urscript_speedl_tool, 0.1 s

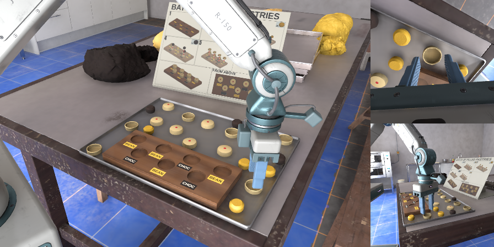R 146 432 506, -1 100 -1, -4 -1 -100, 42. Base. Camera 477, 0 52 85, 100 0 0

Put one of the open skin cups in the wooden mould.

speedl(in_tool([-0.004, 0.000, 0.067, 0.00, 0.00, 0.00]), a=5)
rq_move(157)
set_base([0.000, 0.000, 0.00])
